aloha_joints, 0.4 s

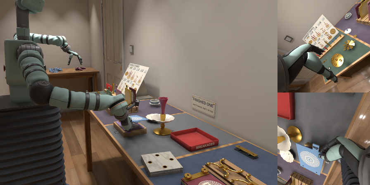R joints -2 68 -3 82 125 -67 123, 434 -476 898, 62 75 -22, -6 -24 -97, 0, tips 13 34 104, 18 44 105, 1 44 104. L joints -67 100 72 123 100 -61 51, 378 412 1105, 0 0 -100, -100 0 0, 81, tips 13 10 103, 18 -89 104, 3 -90 105. Torso joints 297. Base. Camera -22 -1409 1289, 46 86 -23, 88 -47 0
[-1.171, 1.743, 1.254, 2.147, 1.742, -1.057, 0.888, 1.00, 0.013, 0.010, 0.103, 0.018, -0.089, 0.104, 0.003, -0.090, 0.105, -0.027, 1.184, -0.053, 1.438, 2.174, -1.170, 2.148, 0.00, 0.013, 0.034, 0.104, 0.018, 0.044, 0.105, 0.001, 0.044, 0.104, 0.297, 0.000, 0.000, 0.000]

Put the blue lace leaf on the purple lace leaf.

[-1.171, 1.744, 1.254, 2.148, 1.741, -1.058, 0.889, 1.00, 0.013, 0.010, 0.103, 0.018, -0.089, 0.104, 0.003, -0.090, 0.105, -0.026, 1.182, -0.055, 1.428, 2.172, -1.171, 2.140, 0.00, 0.015, 0.064, 0.087, 0.016, 0.023, 0.094, 0.004, 0.033, 0.098, 0.297, 0.000, 0.000, 0.000]
